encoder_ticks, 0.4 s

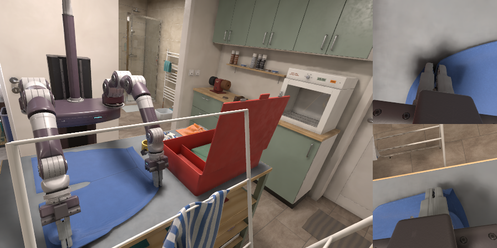R joints -1 75 5 48 -2 17 3, 747 -179 885, 58 0 -81, -1 -100 -1, 2. L joints 1 61 13 62 1 28 -1, 636 193 869, 26 0 -96, 0 -100 1, 9. Torso joints 746. Base. Camera 1213 -194 1462, -70 61 -38, 61 78 13
2036,2902,2099,2589,2024,2241,2087,2,2054,2738,2201,2754,2057,2372,2038,9,746,0,0,2048

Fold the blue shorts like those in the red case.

2036,2734,2158,2750,2008,2195,2102,0,2054,2653,2229,2832,2060,2338,2035,4,746,0,0,2048
